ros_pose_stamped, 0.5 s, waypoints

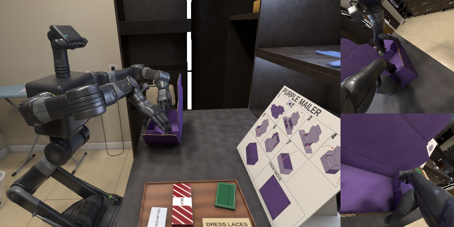R 479 -82 64, 10 -4 -99, 92 -37 11, 96, tips 15 -17 120, 21 111 121, 4 112 122, -13 112 119, -28 110 98. L 481 116 45, 21 -18 -96, -4 98 -19, 5, tips 16 -41 121, 24 -61 125, 7 -62 126, -10 -43 56, -22 -42 51. Base. Camera 665 -903 484, -14 91 -39, 99 13 -4
right_pose: {position: {x: 0.4786, y: -0.0821, z: 0.0645}, orientation: {x: 0.827, y: 0.559, z: 0.031, w: 0.046}}
right_gripper: {position: 0.0960}
right_thumb: {thumb_x: 0.0148, thumb_y: -0.0174, thumb_z: 0.1196}
right_index: {index_x: 0.0209, index_y: 0.1109, index_z: 0.1212}
right_middle: {middle_x: 0.0041, middle_y: 0.1120, middle_z: 0.1225}
right_ring: {ring_x: -0.0130, ring_y: 0.1120, ring_z: 0.1190}
right_little: {little_x: -0.0282, little_y: 0.1100, little_z: 0.0984}
left_pose: {position: {x: 0.4811, y: 0.1160, z: 0.0453}, orientation: {x: -0.030, y: 0.990, z: -0.094, w: 0.106}}
left_gripper: {position: 0.0055}
left_thumb: {thumb_x: 0.0156, thumb_y: -0.0410, thumb_z: 0.1214}
left_index: {index_x: 0.0239, index_y: -0.0613, index_z: 0.1250}
left_middle: {middle_x: 0.0072, middle_y: -0.0617, middle_z: 0.1255}
left_ring: {ring_x: -0.0099, ring_y: -0.0432, ring_z: 0.0561}
left_little: {little_x: -0.0219, little_y: -0.0421, little_z: 0.0511}
base: {forward: 0.0000, left: 0.0000, turn_left: 0.000}

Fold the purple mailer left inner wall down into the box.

right_pose: {position: {x: 0.4783, y: -0.0826, z: 0.0633}, orientation: {x: 0.827, y: 0.559, z: 0.029, w: 0.044}}
right_thumb: {thumb_x: 0.0147, thumb_y: -0.0175, thumb_z: 0.1197}
right_index: {index_x: 0.0208, index_y: 0.1085, index_z: 0.1222}
right_middle: {middle_x: 0.0041, middle_y: 0.1122, middle_z: 0.1224}
right_ring: {ring_x: -0.0129, ring_y: 0.1120, ring_z: 0.1190}
right_little: {little_x: -0.0280, little_y: 0.1102, little_z: 0.0983}
left_pose: {position: {x: 0.4812, y: 0.1147, z: 0.0400}, orientation: {x: -0.021, y: 0.994, z: -0.023, w: 0.105}}
left_gripper: {position: 0.0000}
left_thumb: {thumb_x: 0.0187, thumb_y: -0.0601, thumb_z: 0.1132}
left_index: {index_x: 0.0214, index_y: -0.0502, index_z: 0.1213}
left_middle: {middle_x: 0.0054, middle_y: -0.0481, middle_z: 0.1194}
left_ring: {ring_x: -0.0100, ring_y: -0.0433, ring_z: 0.0559}
left_little: {little_x: -0.0214, little_y: -0.0417, little_z: 0.0515}
base: {forward: 0.0000, left: 0.0001, turn_left: 0.000}
